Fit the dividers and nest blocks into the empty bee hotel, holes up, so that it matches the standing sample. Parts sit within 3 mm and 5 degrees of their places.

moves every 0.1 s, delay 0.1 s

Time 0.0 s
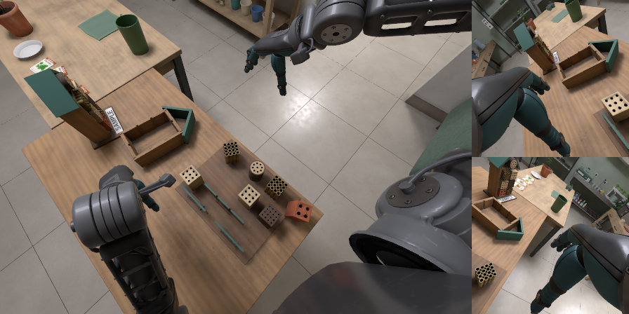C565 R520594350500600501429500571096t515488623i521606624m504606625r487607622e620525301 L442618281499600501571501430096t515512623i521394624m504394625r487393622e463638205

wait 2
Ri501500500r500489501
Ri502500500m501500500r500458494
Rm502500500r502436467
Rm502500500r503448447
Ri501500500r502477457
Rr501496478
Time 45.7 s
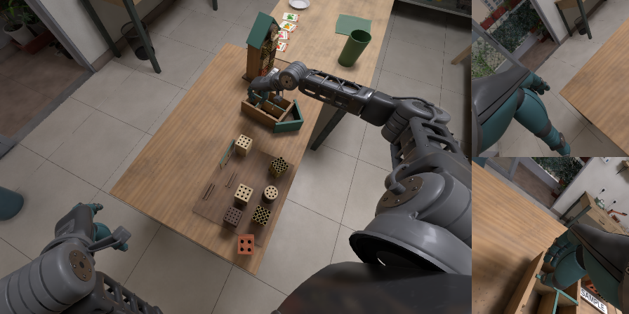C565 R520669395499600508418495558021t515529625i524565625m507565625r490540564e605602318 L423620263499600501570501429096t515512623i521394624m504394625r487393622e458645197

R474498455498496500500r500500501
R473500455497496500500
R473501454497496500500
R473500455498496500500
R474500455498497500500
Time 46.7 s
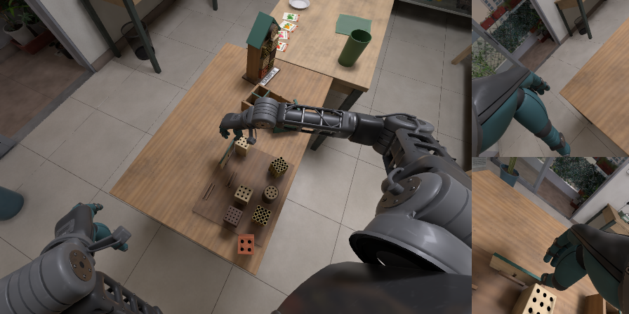C565 R492668349500600502412499547020t515530624i524565625m507565625r490540566e601612315 L423620263499600500570501429096t515512623i521394624m504394625r487393622e458645197

R486516475
R493518489
R498513497
hold
hold
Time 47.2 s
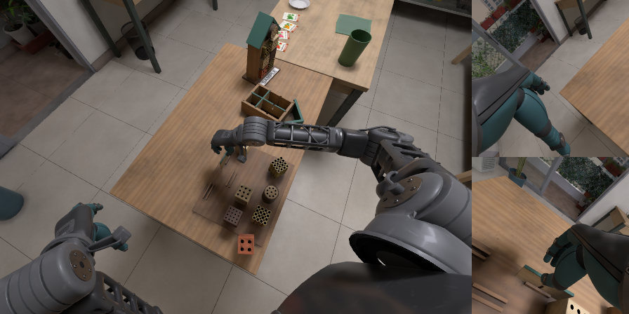C565 R485675338500600500411500545020t515530624i524564625m507565625r490540566e596620311 L423620263499600500570501429096t515512623i521394624m504394625r487393622e458645197

hold
R500507501
R500514501
R500519500500501500500
R500520500
R500518501
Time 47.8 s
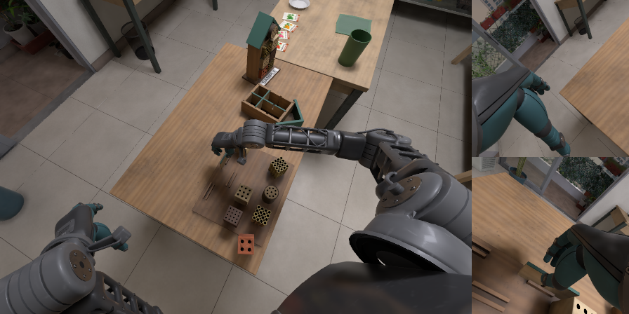C565 R485680338500600500411500545020t515530624i524565625m507565625r490540566e595622310 L423620263499600500570501429096t515512623i521394624m504394625r487393622e458645197

R500515501
R500509500
hold
hold
hold
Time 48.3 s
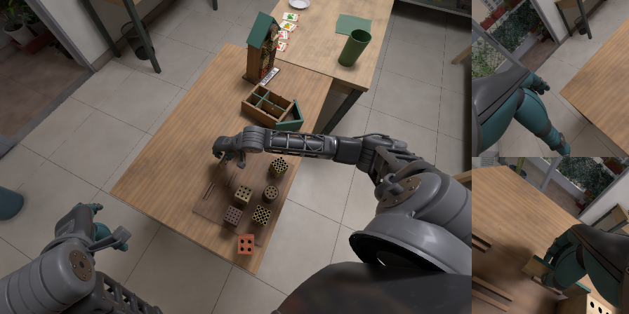C565 R485686338500600500411500545020t515530624i524564625m507565625r490540566e594624308 L423620263499600500570501429096t515512623i521394624m504394625r487393622e458645197

Rt500504500i500495500m500495500
hold
Ri500494500m500495500
Rt500503500i500494500m500495500
Rt500503500i500494500m500495500
Ri500494500m500495500
